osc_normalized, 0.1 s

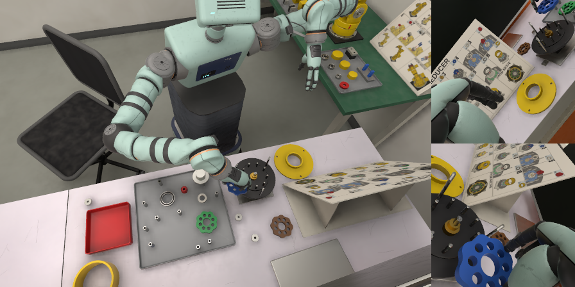R 633 -171 144, 1 -1 -100, 69 72 0, 43, tips 13 2 105, 13 77 107, 5 38 53. L 419 210 241, 0 0 -100, -94 33 0, 81, tips 13 10 103, 18 -89 104, 3 -90 105. Base. Camera 827 -345 832, -45 23 -86, 45 90 1

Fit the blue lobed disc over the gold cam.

[-0.006, 0.054, 0.023, -0.002, -0.001, 0.111, 0.32, 0.000, 0.000, 0.000, 0.000, 0.000, 0.000, 0.000, 0.000, 0.000, 0.000, 0.000, 0.000, 0.000, 0.000, 0.000, -1.00, 0.000, 0.000, 0.000, 0.000, 0.000, 0.000, 0.000, 0.000, 0.000, 0.000, 0.000, 0.000]
